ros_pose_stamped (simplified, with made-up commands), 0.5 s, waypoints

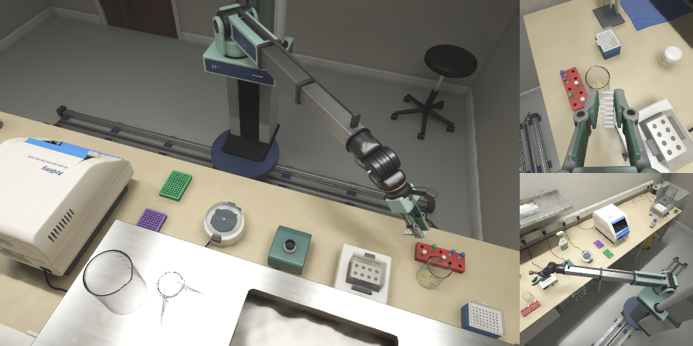R 781 830 239, 28 68 -67, 93 -38 0, 20. Base. Camera 1379 554 1101, -59 -19 -79, -32 95 1
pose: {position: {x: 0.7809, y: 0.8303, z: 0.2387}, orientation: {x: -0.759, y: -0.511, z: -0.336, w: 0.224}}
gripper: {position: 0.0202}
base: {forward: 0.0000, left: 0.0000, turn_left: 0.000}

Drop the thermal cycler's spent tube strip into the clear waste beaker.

pose: {position: {x: 0.7803, y: 0.8300, z: 0.2389}, orientation: {x: -0.759, y: -0.511, z: -0.336, w: 0.224}}
gripper: {position: 0.0171}
base: {forward: 0.0000, left: 0.0203, turn_left: 0.000}
